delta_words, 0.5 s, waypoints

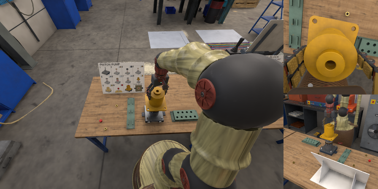R 105 611 468, 0 100 0, 96 0 27, 102. Base. Camera 1734, 0 79 61, 100 0 0

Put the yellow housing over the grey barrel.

R left 1 down 105 near 2 tipaway 0 close 15 B500500500
